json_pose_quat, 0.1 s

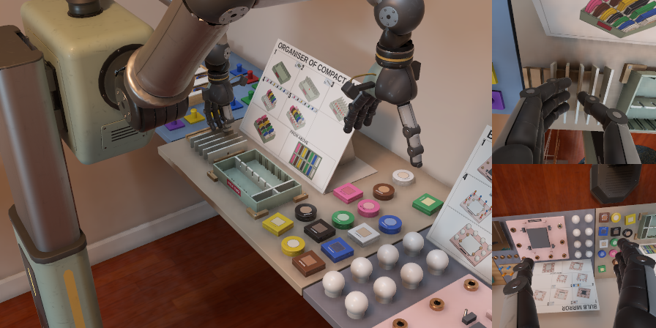R 390 -502 424, 0 0 -100, 0 100 0, 126, tips 0 -75 145, 23 74 147, 0 74 147, -23 74 147. L 477 245 72, 2 -1 -100, 1 -100 1, 10, tips 0 14 145, 23 -13 146, 0 -13 147, -23 -13 146. Base. Camera -323 -1212 1020, 43 72 -55, 85 -53 -3
{"right": {"position": [0.390, -0.502, 0.424], "rotation": [0.001, 0.000, -1.000, -0.002], "gripper": 0.126, "thumb": [0.000, -0.075, 0.145], "index": [0.023, 0.074, 0.147], "middle": [0.000, 0.074, 0.147], "ring": [-0.023, 0.074, 0.147]}, "left": {"position": [0.477, 0.245, 0.072], "rotation": [0.006, 1.000, 0.004, 0.009], "gripper": 0.010, "thumb": [0.000, 0.014, 0.145], "index": [0.023, -0.013, 0.146], "middle": [0.000, -0.013, 0.147], "ring": [-0.023, -0.013, 0.146]}, "base": [0.000, 0.000, 0.000]}

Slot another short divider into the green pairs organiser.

{"right": {"position": [0.390, -0.501, 0.425]}, "left": {"position": [0.480, 0.275, 0.072], "rotation": [0.014, 1.000, 0.004, 0.004], "thumb": [0.000, 0.014, 0.144], "middle": [0.000, -0.014, 0.147]}}
